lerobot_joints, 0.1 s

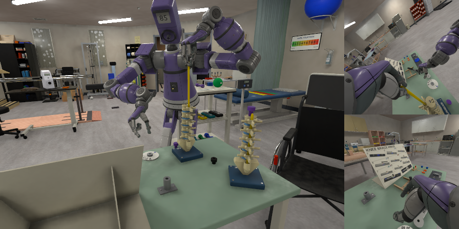R joints 75 29 -80 106 12 -70 121, 537 17 150, 25 51 -82, 90 -44 0, 28, tips 15 17 125, 15 76 125, 6 43 74, -10 40 66. L joints 95 61 -34 118 93 -94 13, 427 209 462, 3 -1 -100, -76 65 -3, 0, tips 16 -39 124, 24 -55 126, 7 -52 126, -10 -42 58. Torso joints 472. Base. Camera 1248 425 473, -90 -33 -28, -34 94 -2
{"right_j1.pos": 75.1, "right_j2.pos": 28.7, "right_j3.pos": -80.5, "right_j4.pos": 105.7, "right_j5.pos": 12.1, "right_j6.pos": -70.4, "right_j7.pos": 120.7, "right_grip.pos": 29, "right_thumb_x.pos": 14.8, "right_thumb_y.pos": 16.8, "right_thumb_z.pos": 124.6, "right_index_x.pos": 15.3, "right_index_y.pos": 76.2, "right_index_z.pos": 125.5, "right_middle_x.pos": 6.3, "right_middle_y.pos": 43.3, "right_middle_z.pos": 74.0, "right_ring_x.pos": -10.2, "right_ring_y.pos": 40.2, "right_ring_z.pos": 65.6, "left_j1.pos": 95.1, "left_j2.pos": 60.9, "left_j3.pos": -33.6, "left_j4.pos": 118.0, "left_j5.pos": 93.1, "left_j6.pos": -93.5, "left_j7.pos": 13.5, "left_grip.pos": 0, "left_thumb_x.pos": 15.7, "left_thumb_y.pos": -39.0, "left_thumb_z.pos": 124.4, "left_index_x.pos": 23.8, "left_index_y.pos": -55.3, "left_index_z.pos": 125.7, "left_middle_x.pos": 6.7, "left_middle_y.pos": -52.4, "left_middle_z.pos": 125.5, "left_ring_x.pos": -10.1, "left_ring_y.pos": -42.2, "left_ring_z.pos": 57.8, "t1.pos": 472.4, "forward.pos": 0.0, "left.pos": 0.0, "turn_left.pos": 0.0}

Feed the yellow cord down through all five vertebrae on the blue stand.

{"right_j1.pos": 75.3, "right_j2.pos": 28.8, "right_j3.pos": -80.4, "right_j4.pos": 105.9, "right_j5.pos": 12.1, "right_j6.pos": -70.5, "right_j7.pos": 120.7, "right_grip.pos": 30, "right_thumb_x.pos": 14.9, "right_thumb_y.pos": 16.3, "right_thumb_z.pos": 124.6, "right_index_x.pos": 15.3, "right_index_y.pos": 75.5, "right_index_z.pos": 125.4, "right_middle_x.pos": 6.3, "right_middle_y.pos": 43.4, "right_middle_z.pos": 74.1, "right_ring_x.pos": -10.2, "right_ring_y.pos": 40.7, "right_ring_z.pos": 66.0, "left_j1.pos": 91.0, "left_j2.pos": 64.3, "left_j3.pos": -34.9, "left_j4.pos": 121.1, "left_j5.pos": 91.9, "left_j6.pos": -88.0, "left_j7.pos": 12.8, "left_grip.pos": 0, "left_thumb_x.pos": 15.6, "left_thumb_y.pos": -45.9, "left_thumb_z.pos": 122.4, "left_index_x.pos": 23.5, "left_index_y.pos": -52.2, "left_index_z.pos": 124.3, "left_middle_x.pos": 6.2, "left_middle_y.pos": -49.8, "left_middle_z.pos": 124.0, "left_ring_x.pos": -10.1, "left_ring_y.pos": -42.2, "left_ring_z.pos": 57.7, "t1.pos": 471.5, "forward.pos": 0.0, "left.pos": -0.2, "turn_left.pos": 0.0}
